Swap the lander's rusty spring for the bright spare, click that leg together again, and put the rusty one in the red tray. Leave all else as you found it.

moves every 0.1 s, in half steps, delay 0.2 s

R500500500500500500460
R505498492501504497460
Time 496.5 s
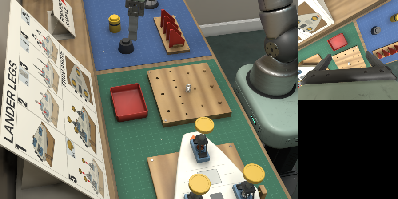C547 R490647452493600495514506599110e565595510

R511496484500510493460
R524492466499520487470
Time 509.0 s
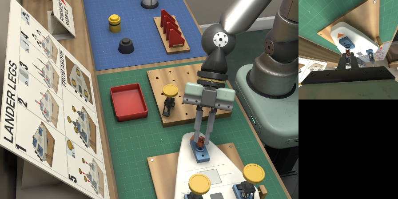C547 R528669376485574435597500477013e595581469

R478452580500508500500e497510608
R478462592500510500500e513512596
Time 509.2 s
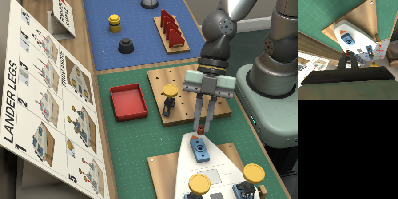C547 R527662382483574435597500475013e592581482

R479470594500510500500e525514581
R480482596502510499500
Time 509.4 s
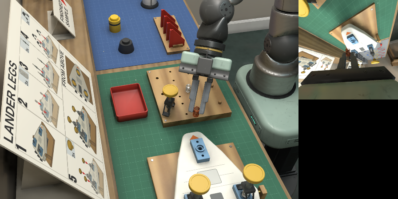C547 R523657395480574436595500470013e593583493

R476496596502510499500
R477516595502510499500
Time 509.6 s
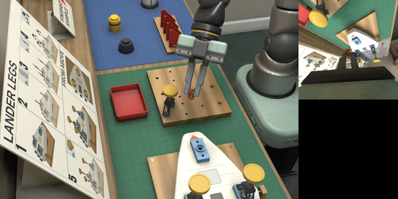C547 R522655403478574436595500467013e596584501

R478534592502510499500e519516545
R478550585500510500500e513514535
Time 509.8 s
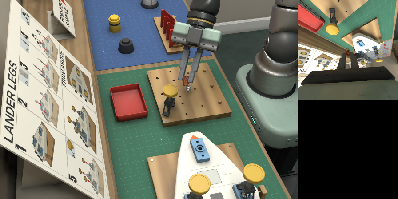C547 R519657414476574437593500464013e598587508

R479560579501508502500
R483564577501508502500
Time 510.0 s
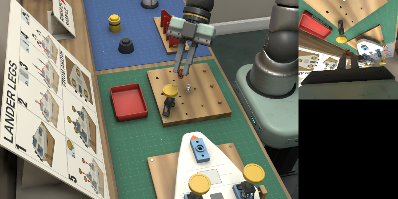C547 R517662424474574438592499460013e600588512

R483566575502508499500
R483566570502508499500
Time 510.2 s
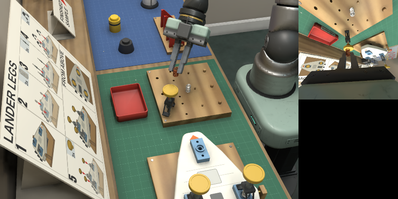C547 R515669432471574439591500458013e599591517

R484566565502508499500
R489566542
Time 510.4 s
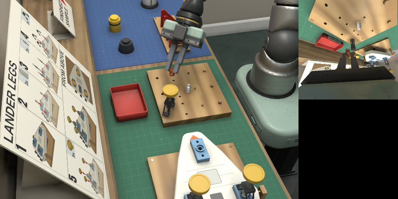C547 R513677440470574440589499455013e598593521

R496566519
R499550506
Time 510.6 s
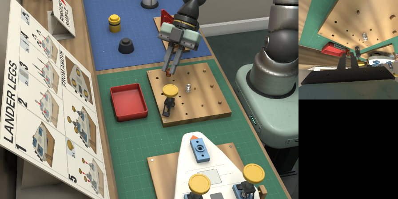C547 R512684446469574440589499454013e595595524

R501530502
R500512500
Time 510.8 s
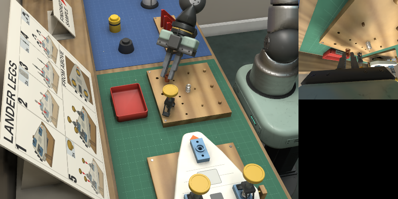C547 R511690446469574441589499454013e591596526

hold
hold
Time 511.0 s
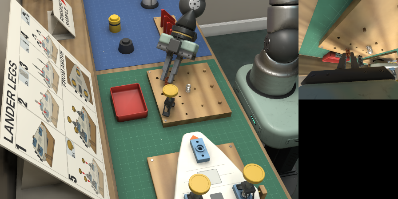C547 R511692446469574441588500453013e589597526

R500500500500500500527
hold
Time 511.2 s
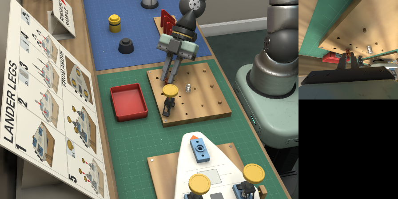C547 R511692446469575441588500453013e589597526

hold
hold
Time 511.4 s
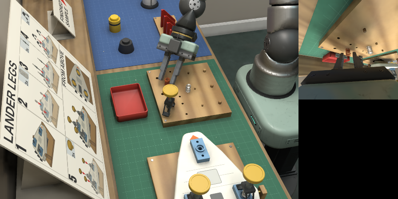C547 R511692446469575441588500453040e589597526

R501494502
R502480503
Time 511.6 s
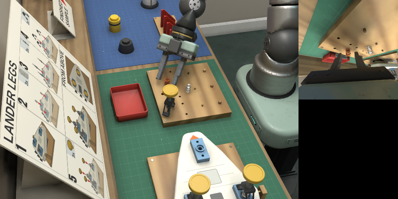C547 R511692446469575441588500453040e589597526

R506460506e540490491
R514436510498494501500e560490493
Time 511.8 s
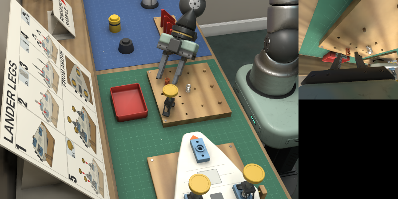C547 R512690447469575441588500453040e591596525

R526428512498486501500e564500507
R541438512500476500500e554516525
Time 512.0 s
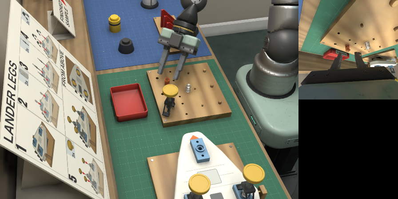C547 R513683448470574440589500455040e598595524

R550464511500470500500
R553498509500468500500
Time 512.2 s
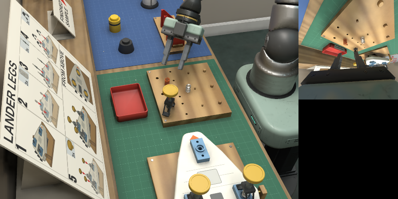C547 R519675449477575438594500465040e605596526

R545526500500470500500
R534546486499476498500
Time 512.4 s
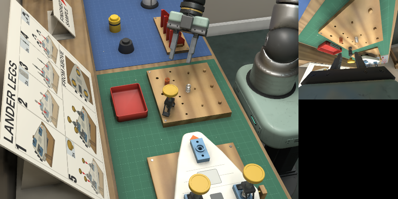C547 R523675450482575436597501474040e607600531

R519548478499484498500
R508536479
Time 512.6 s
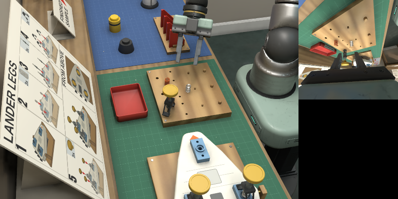C547 R527680449489574434599500483040e603602534

R502520485
hold
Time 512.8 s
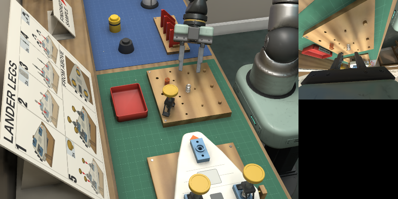C547 R528684446491574433599500486040e599603535

hold
hold
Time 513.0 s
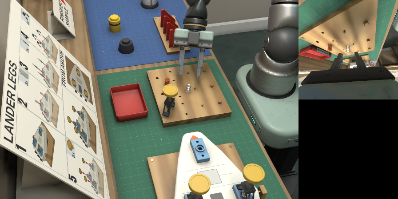C547 R528685446491574434599500486040e598602535

R498506494500500500492
R497514488
R497522481
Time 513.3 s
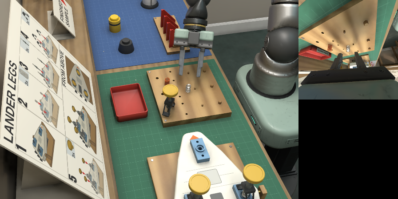C547 R528685445491574434599500486039e597602535

R497526476
R496522479
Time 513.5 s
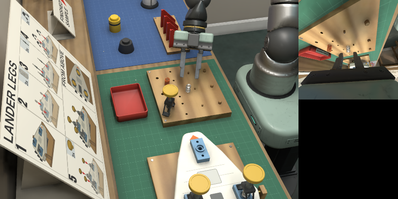C547 R528687444491574434599500486032e594602534

R498516485
hold
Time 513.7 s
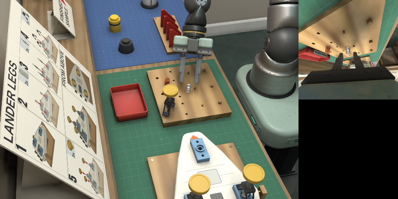C547 R527690440491574434599500486032e590602533

hold
hold
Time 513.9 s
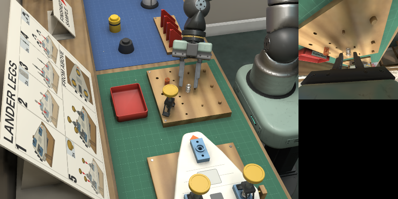C547 R527691439491574434599500486032e589602533

hold
R500502500500500500468
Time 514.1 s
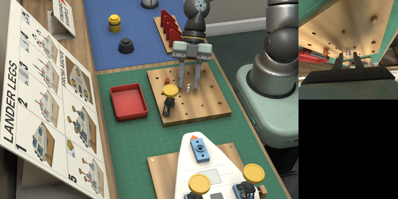C547 R527691440491574434599500486032e589602533

hold
R500500500
